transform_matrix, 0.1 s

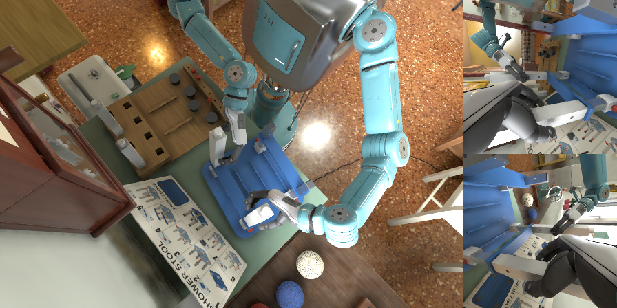R 537 174 1017, 67 -13 -73, 18 98 0, 45, tips 15 16 124, 21 77 125, 4 77 125. L 580 382 1017, 65 -14 -75, 23 97 2, 45, tips 15 -17 125, 21 -77 126, 4 -77 126. Base. Camera 713 352 1732, -26 -19 -95, -75 66 7
right matrix: -0.721 0.182 0.669 0.537 0.132 0.983 -0.126 0.174 -0.681 -0.003 -0.733 1.017; gripper: 0.045; thumb: 0.015 0.016 0.124; index: 0.021 0.077 0.125; middle: 0.004 0.077 0.125
left matrix: -0.725 0.233 0.649 0.580 0.184 0.972 -0.143 0.382 -0.664 0.015 -0.747 1.017; gripper: 0.045; thumb: 0.015 -0.017 0.125; index: 0.021 -0.077 0.126; middle: 0.004 -0.077 0.126
base: 0.000 0.000 0.000

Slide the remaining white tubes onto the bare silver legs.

right matrix: -0.721 0.182 0.669 0.534 0.132 0.983 -0.126 0.175 -0.681 -0.003 -0.733 1.021; gripper: 0.046; thumb: 0.016 0.016 0.124; index: 0.022 0.077 0.125
left matrix: -0.725 0.233 0.649 0.577 0.184 0.972 -0.143 0.384 -0.664 0.016 -0.747 1.022
